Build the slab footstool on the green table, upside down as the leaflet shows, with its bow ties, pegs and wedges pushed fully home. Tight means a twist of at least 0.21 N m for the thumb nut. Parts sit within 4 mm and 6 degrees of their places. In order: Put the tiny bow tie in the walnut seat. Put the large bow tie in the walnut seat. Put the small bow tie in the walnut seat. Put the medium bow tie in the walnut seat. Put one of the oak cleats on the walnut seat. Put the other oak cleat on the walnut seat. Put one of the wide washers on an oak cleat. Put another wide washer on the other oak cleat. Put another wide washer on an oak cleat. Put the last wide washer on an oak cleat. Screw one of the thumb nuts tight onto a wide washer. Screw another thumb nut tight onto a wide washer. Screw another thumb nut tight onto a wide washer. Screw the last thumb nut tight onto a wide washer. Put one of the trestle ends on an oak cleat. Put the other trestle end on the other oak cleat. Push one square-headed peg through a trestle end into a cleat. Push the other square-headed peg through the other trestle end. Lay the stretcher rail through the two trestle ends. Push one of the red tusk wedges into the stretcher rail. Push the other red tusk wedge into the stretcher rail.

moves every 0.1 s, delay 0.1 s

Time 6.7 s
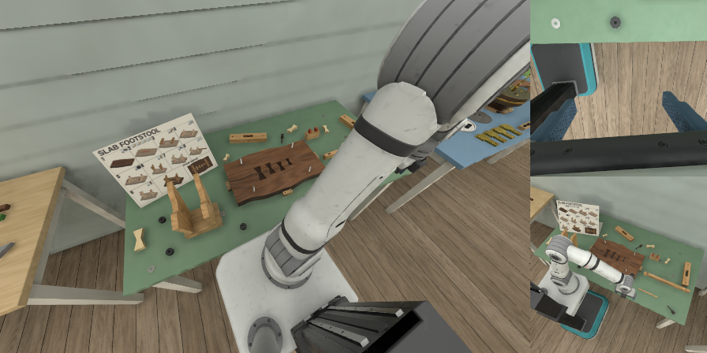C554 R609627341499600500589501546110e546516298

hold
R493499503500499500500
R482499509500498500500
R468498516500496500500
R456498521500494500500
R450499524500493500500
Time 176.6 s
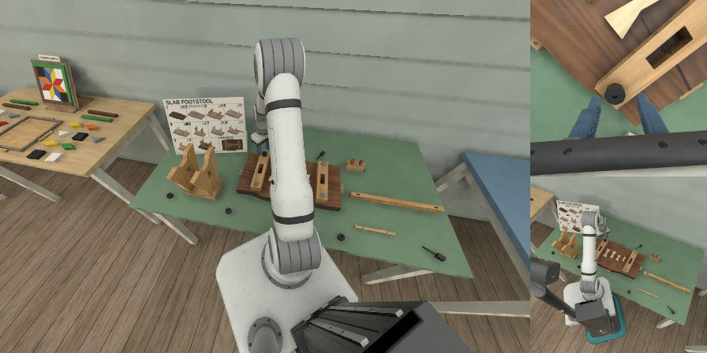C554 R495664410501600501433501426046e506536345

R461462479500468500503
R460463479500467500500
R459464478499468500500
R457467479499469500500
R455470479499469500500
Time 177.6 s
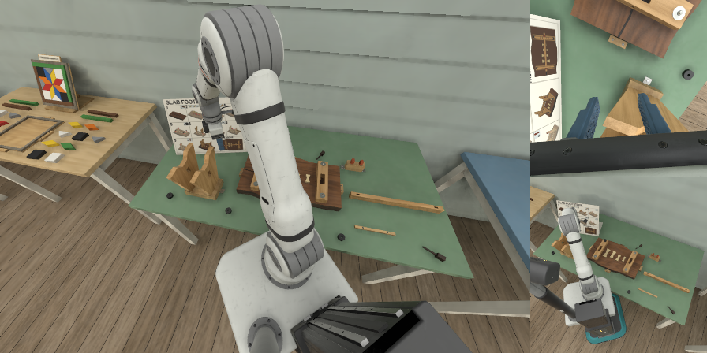C554 R447634388501600501540500408049e489525322

R445497479500474500500
R445498479499475501500
R445500480499475501500
R446500479500474500500
R446501479500474500500
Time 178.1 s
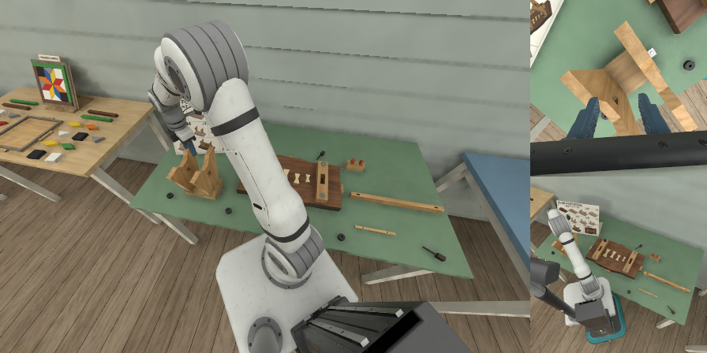C554 R418633376501600501578500437049e476530319

R446504479500473500500
R446509479500472501500
R449517479500471501500
R455525480500470500500
R469539485500472500500
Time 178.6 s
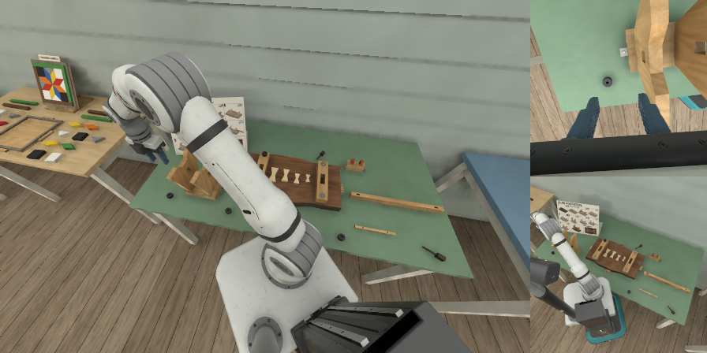C554 R390639365500600501599500485049e459541318

R484551489499475500500
R494556492499477500500
R497557494500477501500
R498556495500478501500
R498553496500480500500
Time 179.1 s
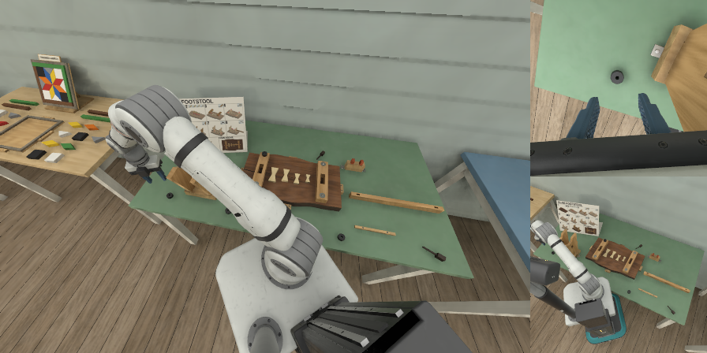C554 R383667360500600500595500531049e448554322

R498544497500483500500
R499532497501487500500
R501516498
R501505499500498501500
hold
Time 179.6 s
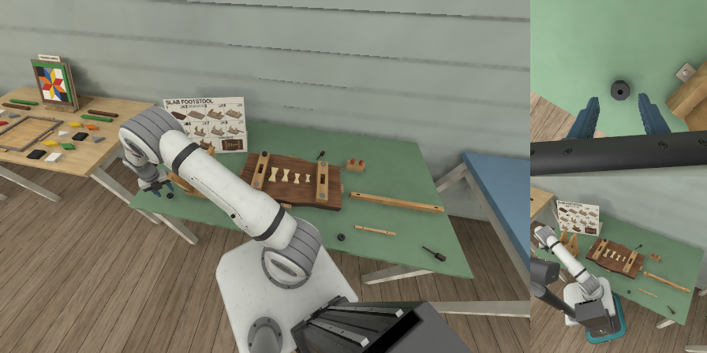C554 R383684358500600501586499552049e443562323

hold
R500507501500501500500
R500514502
R500518503500501500500
R501517502500501500500
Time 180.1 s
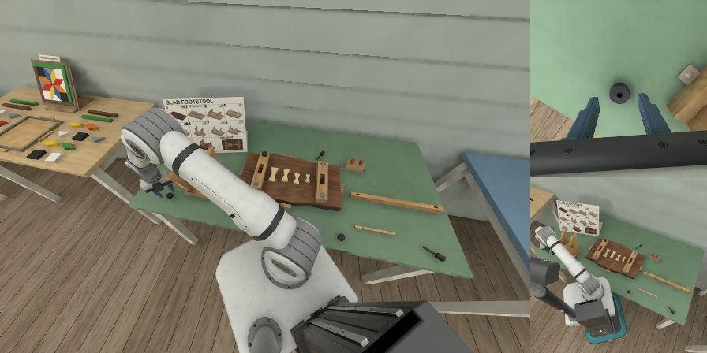C554 R383688359500600500586500551049e442566325

R501513500500501500500
R500507500
R500503500
hold
hold
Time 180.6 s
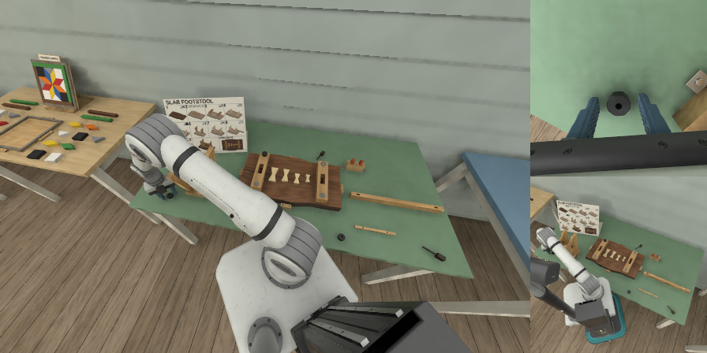C554 R383693359500600500586500550049e441568326

R500499500500500500460
R500499500500500500460
R500499500500500500460
R500500500500500500460
R500500500500500500465
hold
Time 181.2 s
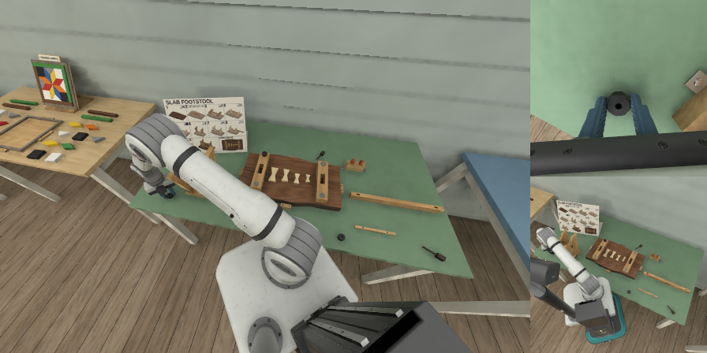C554 R383693359500600500586500550029e441568326

hold
hold
R500487499
R501473499
R503457500
R505447501
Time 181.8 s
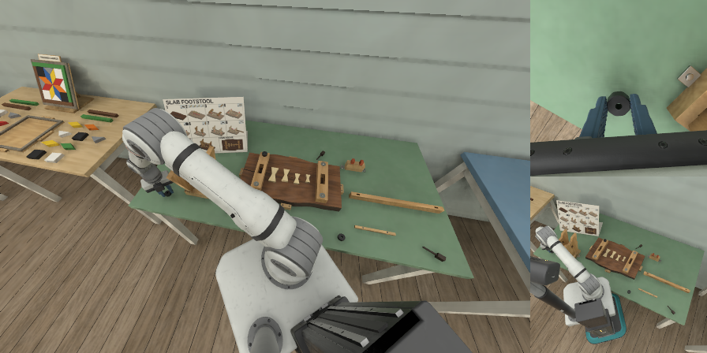C554 R383682359500600500586500550029e444561324

R505441501500498499500
R506440501500497499500
R507439502500495500500
R509440503500492500500
R515442504500485499500
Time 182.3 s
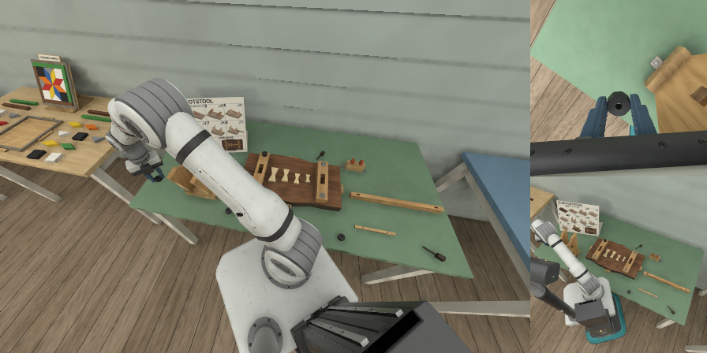C554 R387650360499600501582500557029e456543318

R522447505500478499500
R537461507500469499500
R551477507500461499500
R558490507500458499500
R560497506500457499500
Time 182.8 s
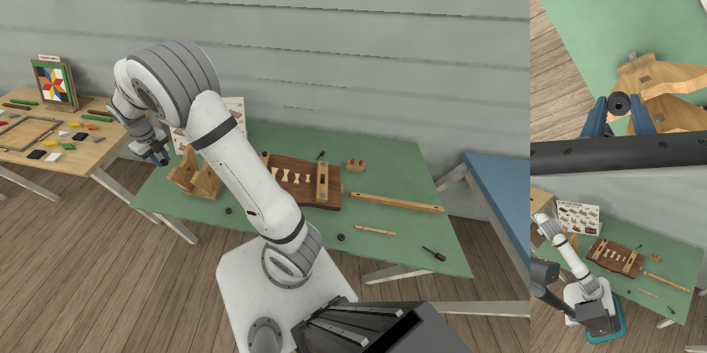C554 R408632364499600501535500594029e473528314

R561502506500457499500
R561505506500457499500
R561507506500457499500
R560507506500457499500
R560507505501458499500
